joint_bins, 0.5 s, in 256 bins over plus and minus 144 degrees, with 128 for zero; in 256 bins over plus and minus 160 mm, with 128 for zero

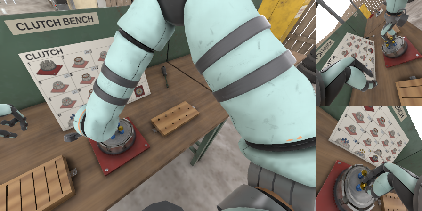R joints 133 25 -127 117 92 -64 159, 438 -45 125, 0 0 -100, 94 -35 0, 3, tips 6 31 102, 20 45 105, 7 48 106. L joints 64 70 -41 113 111 -78 26, 478 176 221, 0 -1 -100, -61 79 -1, 5, tips 13 -27 105, 13 -52 106, 6 -37 62. Torso joints 271. Base. Head -29 41. Camera 118 -40 551, 60 -37 -71, -48 -87 5

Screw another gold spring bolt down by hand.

129 124 128 124 140 125 133 0 128 128 128 128 128 128 128 128 128 128 128 128 128 128 128 128 16 128 128 128 128 128 128 128 128 128 128 128 128 128 128 128
